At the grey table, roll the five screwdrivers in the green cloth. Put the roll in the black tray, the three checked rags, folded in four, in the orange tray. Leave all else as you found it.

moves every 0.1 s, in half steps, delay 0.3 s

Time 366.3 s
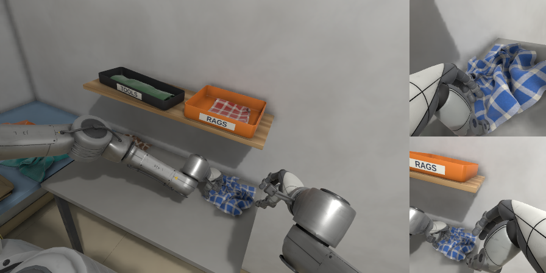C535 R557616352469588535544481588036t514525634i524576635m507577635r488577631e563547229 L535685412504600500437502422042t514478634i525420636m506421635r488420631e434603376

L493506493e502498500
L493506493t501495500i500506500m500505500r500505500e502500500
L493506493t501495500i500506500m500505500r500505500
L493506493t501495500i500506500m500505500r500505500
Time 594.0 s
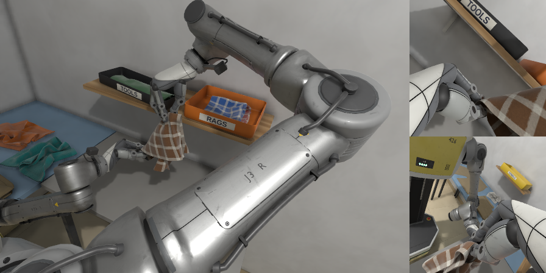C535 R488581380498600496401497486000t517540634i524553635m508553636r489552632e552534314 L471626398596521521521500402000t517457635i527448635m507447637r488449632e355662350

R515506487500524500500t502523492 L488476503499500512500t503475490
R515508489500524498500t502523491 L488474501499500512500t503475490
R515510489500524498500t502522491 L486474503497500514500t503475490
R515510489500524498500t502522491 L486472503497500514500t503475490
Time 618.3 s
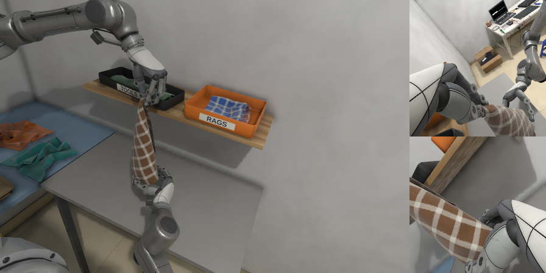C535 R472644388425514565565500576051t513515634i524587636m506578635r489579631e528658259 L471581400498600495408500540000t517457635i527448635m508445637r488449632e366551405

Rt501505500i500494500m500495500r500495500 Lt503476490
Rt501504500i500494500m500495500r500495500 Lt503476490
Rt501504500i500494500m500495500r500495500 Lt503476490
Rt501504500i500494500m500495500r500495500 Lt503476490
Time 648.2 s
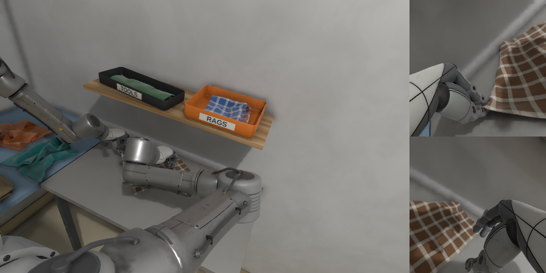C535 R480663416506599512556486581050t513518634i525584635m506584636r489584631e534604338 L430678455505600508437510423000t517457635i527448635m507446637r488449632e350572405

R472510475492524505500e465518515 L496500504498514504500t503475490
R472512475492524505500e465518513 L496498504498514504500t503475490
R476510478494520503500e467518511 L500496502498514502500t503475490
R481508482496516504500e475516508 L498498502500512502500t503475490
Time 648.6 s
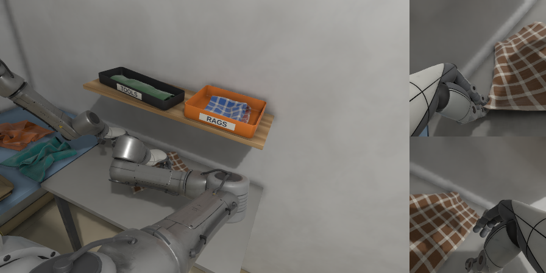C535 R474666411503600505569494572050t513518634i525584635m506584636r489584631e527608340 L429679456504600507429508430000t517457635i527448635m507446637r488449632e350573405

R487504487496510502500 L500498500500508502500t503475490
R495500494498506502500 L500498500t503475490
Lt503475490
R500498498500500500500 Lt503476490
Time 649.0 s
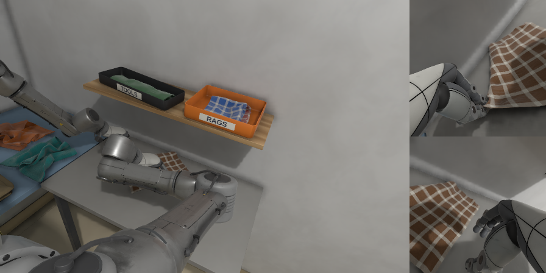C535 R469668408501600501579499562050t513518634i525584635m506584636r489584631e522611342 L429679457503600505423505436000t517457635i527448635m507446637r488449632e350573405

Lt503476490
R498500498t500503500i500497500m500497500r500497500 Lt503475490
R496506500500502500500t500506499m500498499 L500498498500502500500t503475490
R490512503t500501500i500499500m500499500r500499500 L500496498500506500500t503475490
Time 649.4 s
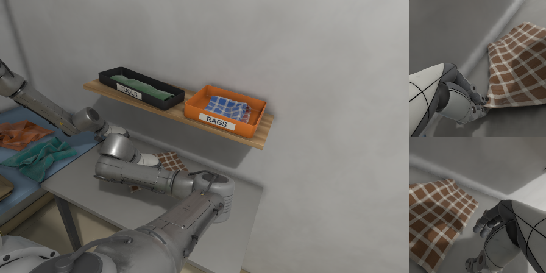C535 R468668407500600500579500561050t513518634i525584635m506584636r489584631e522611342 L429679457502600505423505437000t517457635i527448635m507446637r488449632e350573405

R483518507502504498500t500500499i500499500m500499500r500499500 L500496498500510500500t503475490
R479522508502506498500t500499500 L500498498500512500500t503476490
R477524510502506498500 L500498498500512500500t503476490
R477522510502506498500 L500498498502512502500t503475490
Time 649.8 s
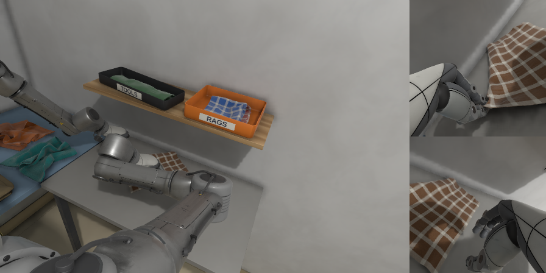C535 R467670408501600500580500560044t514521634i525582635m506582635r489582631e518613343 L429679457503600505421505439000t517457635i527448635m507446637r488449632e349574404

R477522510502506498500 L500498496502512502500t503475490
R479522508502506498500 L500496496500512500500t503475490
R481522506502504498500 L500496498500510500500t503476490
R486518505 L500496498500510500500t503476490
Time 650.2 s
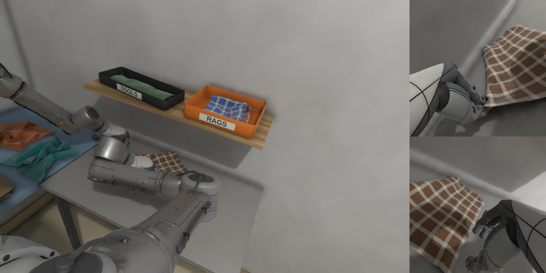C535 R462675411502600501583498556044t514521634i525581635m506581635r489581631e511616345 L428679457502600505416505446000t517457635i527448635m507446637r488449632e348575404

R492516501 L500498498500508500500t503475490
R496514500 L500498498500506500500t503475490
R496516500e488502503 Lt503475490
R494514499e488500503 Lt503476490
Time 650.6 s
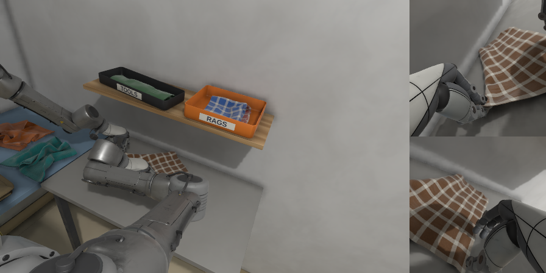C535 R458680413503600502584496554044t514521634i525581635m506581635r489581631e506618345 L428679457503600505412505452000t517457635i527448635m507446637r488449632e347577404

R496512500 Lt503476490
R498510498 Lt503475490
R500510498 Lt503475490
R500508498 Lt503475490
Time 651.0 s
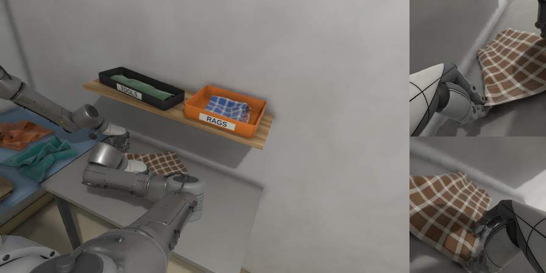C535 R457683413503600502584496554044t514521634i525581635m506581635r489581631e504619345 L428679457503600505411505454000t517457635i527448635m507446637r488449632e347577404

R500508496 Lt503476490
Lt503476490
R502508498 Lt503475490
Rt500499501 Lt503475490
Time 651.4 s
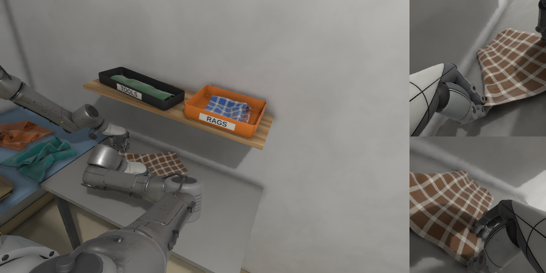C535 R457685413503600502584496554044t514521634i525581635m506581635r489581631e504620345 L428679457503600505411505454000t517457635i527448635m508446637r488449632e347577404

Rt500499501 Lt503475490
Lt503476490
Rt500501500i500497500m500497500r500497500 Lt503476490
Rt501504500i500495500m500495500r500495500 Lt503475490
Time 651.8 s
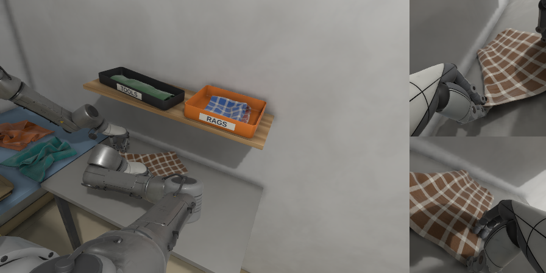C535 R457685413503600501584497554043t514521634i525581635m506581635r489581631e504620345 L428679457503600505411505454000t517457635i527448635m508446637r488449632e347577404

Ri500495500r500495500 Lt503475490
R502508498502502498500i500495500m500495500r500495500 Lt503475490
Rt501504500i500495500m500495500r500495500 Lt503476490
Ri500495500m500495500r500495500 Lt503476490
R502508496t501504500i500495500m500495500r500495500 Lt503475490
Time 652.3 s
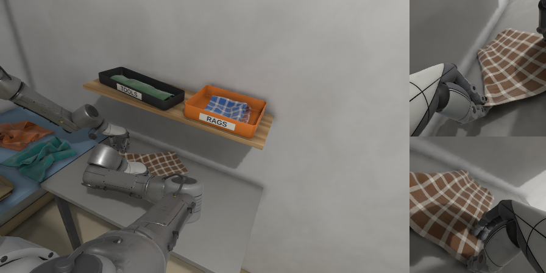C535 R457685413502600502584497554035t514523634i525574636m506575635r489575631e504620345 L428679457503600505411505454000t517457635i527448635m508446637r488449632e347577404

Rt501504500i500495500m500495500r500495500 Lt503475490
Rt501504500i500494500m500495500r500495500 Lt503475490
Rt501505500i500494500m500495500r500495500 Lt503476490
Ri500494500m500495500r500495500 Lt503476490
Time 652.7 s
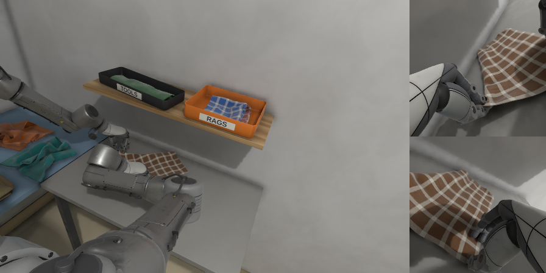C535 R457685413502600502584497554028t514524634i525569636m506569635r489569631e504620345 L428679457503600505411505454000t517457635i527448635m508446637r488449632e347577404

Rt501505500i500494500m500495500r500495500 Lt503475490
Rt501505500i500494500m500495500r500495500 Lt503475490
Rt501505500i500494500m500495500r500495500 Lt503475490
Rt501506500i500493499m500495500r500494500 Lt503476490
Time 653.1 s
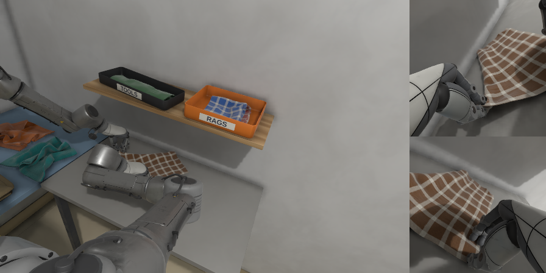C535 R457685413502600502584497554019t515527634i525561636m506563635r489563632e504620345 L428679457503600505411505454000t517457635i527448635m508446637r488449632e347577404

Rt501506500i499493499m500495500r500494500 Lt503476490
Rt501506500m500495500r500494500 Lt503475490
Rt501505500m500495499 Lt503475490
Rt501505501m500496500 Lt503475490
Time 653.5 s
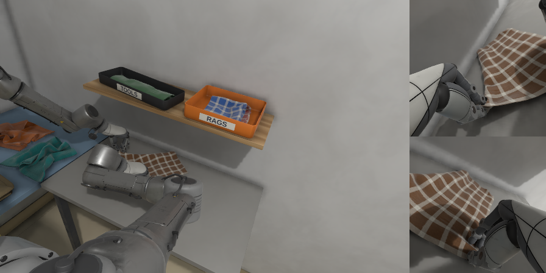C535 R457685413503600502584497554007t516532634i525553635m506557636r489556632e504620345 L428679457503600505411505454000t517457635i527448635m507446637r488449632e347577404

Rt501505500i500499500 Lt503476490
Rt500503500m501500500 Lt503476490
Rt501512496i499494497m500497498 Lt503475490
Rt502520493i497490496m500494497 Lt503475490
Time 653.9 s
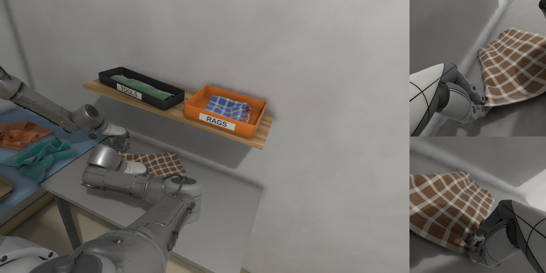C535 R457684413503600502584497554000t516537635i525552635m506552636r489552632e504620345 L428679457503600505411505454000t517457635i527448635m508446637r488449632e347577404

Rt503524492i497489495m499493497 Lt503475490
Rt502523492 Lt503476490
Rt502523492 Lt503476490
Rt502522492 Lt503475490
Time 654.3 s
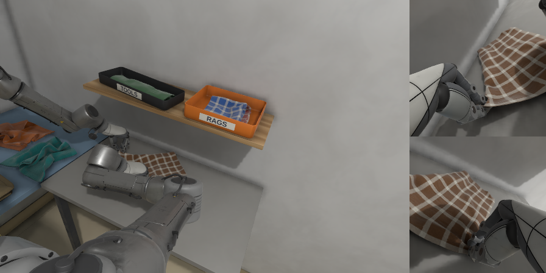C535 R457685413503600502584496554000t517538634i525551635m507550635r489552632e504620345 L428679457503600505411505454000t517457635i527448635m508446637r488449632e347577404

Rt502522492 Lt503475490
R502506496t502521492 Lt503475490
Rt502521492 Lt503476490
Rt502521492 Lt503476490
Rt502521492 Lt503475490
Rt502521492 Lt503475490
Rt502521492 Lt503475490
Rt502521492 Lt503476490
Rt502521492 Lt503476490
Rt502521492 Lt503475490
Rt502521492 Lt503475490
Rt502521492 Lt503475490
Rt502521492 Lt503476490
Rt502521492 Lt503476490
Rt502521492 Lt503475490
Rt502521492 Lt503475490
Rt502521492 Lt503475490
Rt502521492 Lt503476490
Rt502521492 Lt503476490
Rt502521492 Lt503475490
Rt502521492 Lt503475490
Rt502521492 Lt503475490
Rt502521492 Lt503476490
Rt502521492 Lt503476490
R504504496t502521492 Lt503475490
R506502495498498500500t502521492 L501496494500498502500t503475490
R507496493498496500500t502521492 L503494492498496502500t503475490
R509490489498494502500t502521492 L503490488498494502500t503476490
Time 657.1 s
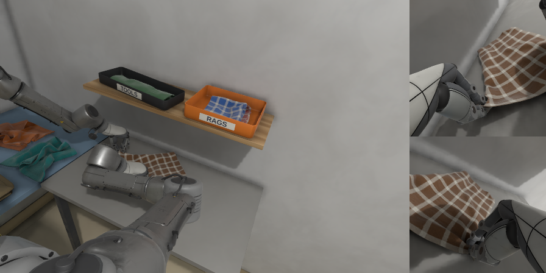C535 R457685413503600502584496554000t517540634i527550635m506551635r489552632e504620345 L428679457503600505411505454000t517457635i527448635m508446637r488449632e347577404

R511484487498494502500t502521492 L503488484498492502500t503476490
R511482485498492502500t502521492 L504486482498492502500t503475490
R511480485498492502500t502521492 L502488482496492502500t503475490
R511480487498492502500t502521492 L501488484496492502500t503475490
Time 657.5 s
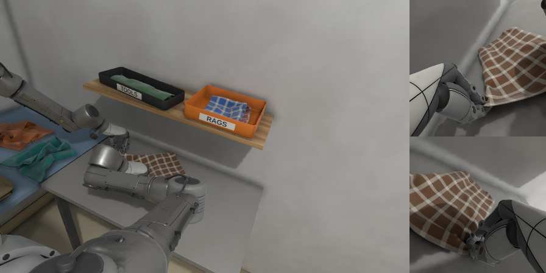C535 R458683412502600501582498557000t517540634i527550634m506551635r489552632e507619344 L429677455501600503413503450000t517457635i527448635m507446637r488449632e349573404

R511480487496492502500t502521492 L502488482496492504500t503476490
R511482485496492502500t502521492e524484498 L504488480496492504500t503476490
R514480483496494502500t502521492 L504486478496492502500t503475490
R514480481498494502500t502521492 L504484478498490502500t503475490
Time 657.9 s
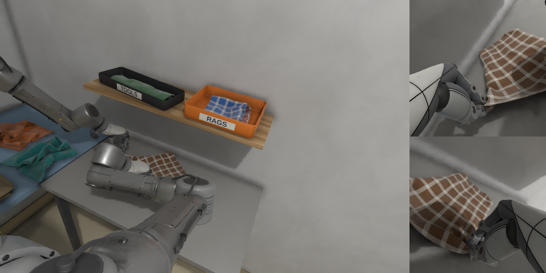C535 R460679409501600499579500561000t517540634i527550635m506551635r489552632e512617343 L429676452500600501416500445000t517457635i527448635m507446637r488449632e350568405

R514478481498492504500t502521492 L502484476498490504500t503476490
R516478479496492504500t502521492 L504482472496492504500t503476490
R516478477496494502500t502521492 L505482470496492502500t503476490
R516478477498494502500t502521492 L505480468496492502500t503475490
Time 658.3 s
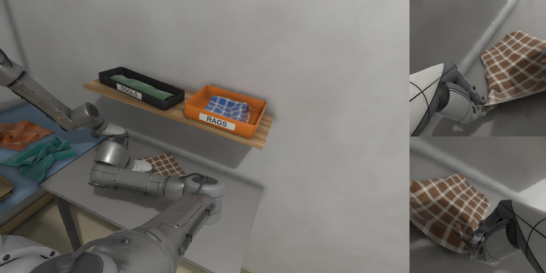C535 R463676406499600497576502565000t517540634i527550635m506551635r489552632e518615342 L429673448499600498420498439000t517457635i527448635m507446637r488449632e353561405

R516476475498492502500t502521492 L505478468498492504500t503475490
R518476475496492502500t502521492 L507476464496492504500t503476490e528458496
R520476474496492502500t502521492 L507476462496492502500t503476490e528462496
R518474473498492502500t502521492 L507474462496490502500t503476490e527462494
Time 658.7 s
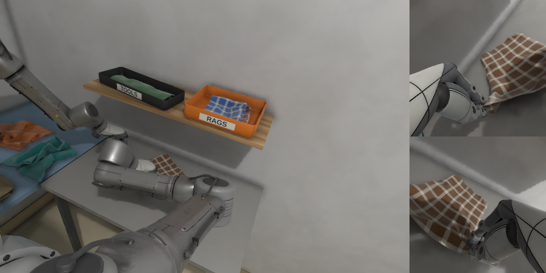C535 R466671402498600495572505569000t517540634i527551635m506551635r489552632e524613340 L430669442497600495424495435000t517457635i527448635m507446637r488449632e356554404

R518474473498494502500t502521492e531480489 L505476464498492502500t503475490
R514480477498496502500t502521492 L505480470498494504500t503475490
R509486485498496502500t502521492 L504484478498496502500t503476490
R507494493t502521492 Lt503476490
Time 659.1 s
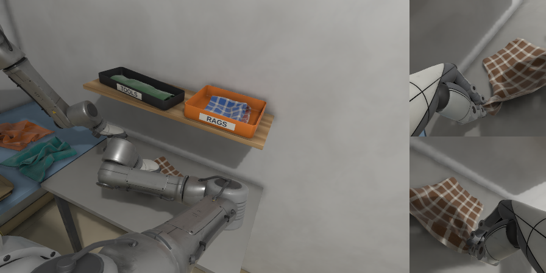C535 R470666396497600493568507573000t517540634i527551635m506551635r489552632e531610337 L431664435497600493428493431000t517457635i527448635m507446637r488449632e359546403

Rt502521492 Lt503476490
Rt502521492 Lt503476490
R498498498t502521492 Lt503476490
Rt502521492 Lt503476490
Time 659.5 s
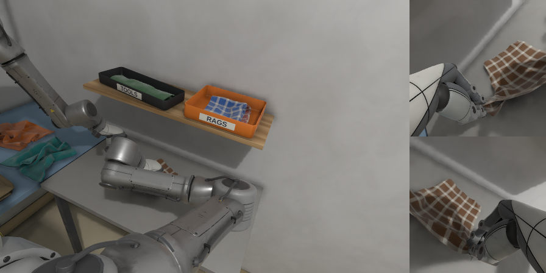C535 R471665395496600492567508574000t517540634i527551635m506551635r489552632e533608336 L431663432496600492430491429000t517457635i527448635m507446637r488449632e361543402

Rt502521492 Lt503476490
Rt502521492 Lt503476490
R505494492t502521492 L503492490500498500500t503476490
R509488487498498500500t502521492 L504486482498496502500t503476490e504492498
R516480479498494502500t502521492 L507476470498494502500t503476490
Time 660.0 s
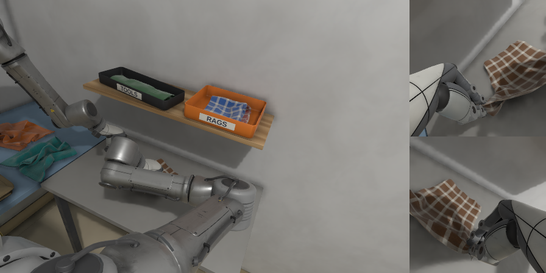C535 R471665395497600492567508574000t517540634i527551635m506551635r489552632e533608336 L431663432496600492430491430000t517457635i527448635m507446637r488449632e361543402

R518472475498492504500t502521492 L509468463498492502500t503476490
R523470472496492504500t502521492 L512464457496492504500t503476490e517466489
R523468470494492503500t502521492 L514462455495492506500t503476490e517464487
R523468472494492503500t502521492 L512462455495492506500t503476490e517464487
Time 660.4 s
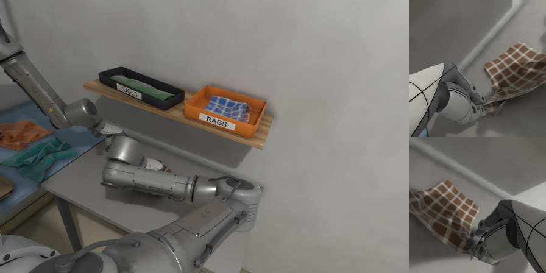C535 R473661391496599491564510576000t517540634i527551635m506551635r489552632e537606333 L432659428496599490433490427000t517457635i527448635m507446637r488449632e361539401

R522466474496492504500t502521492 L512460455495492506500t503476490e517462485
R523466472496494504500t502521492 L512458457496492504500t503476490e517462485
R523464472494494503500t502521492 L512458457494490503500t503476490e516464483
R520464474494492503500t502521492 L512458459494490505500t503476490e513466485
